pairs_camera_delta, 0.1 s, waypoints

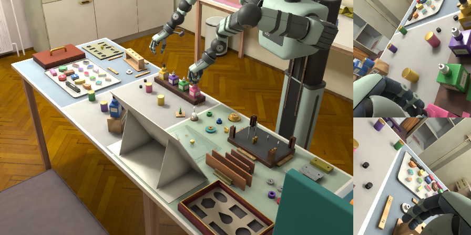R -98 -348 2007, -10 84 54, -93 11 -34, 24, tips 12 21 105, 20 57 106, 5 58 106, -8 34 55. L 88 -170 1763, 0 81 59, 98 -13 17, 7, tips 13 -30 105, 20 -50 105, 5 -49 105, -8 -36 47. Base. Camera 942, 0 -83 -56

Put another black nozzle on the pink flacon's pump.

R: position x=-1 y=+1 z=+0 rotation rx=+0.1 ry=+0.0 rz=+0.0 grip=-1 thumb thumb_x=+0 thumb_y=+0 thumb_z=+0 middle middle_x=+0 middle_y=+0 middle_z=+0 ring ring_x=+0 ring_y=+0 ring_z=+0 | L: position x=+0 y=+0 z=+0 rotation rx=+0.0 ry=+0.1 rz=+0.0 grip=-1 thumb thumb_x=+0 thumb_y=+1 thumb_z=+0 index index_x=+0 index_y=-1 index_z=+0 middle middle_x=+0 middle_y=-1 middle_z=+0 ring ring_x=+0 ring_y=+0 ring_z=+0 | base forward=+0 left=+0 turn_left=+0.0
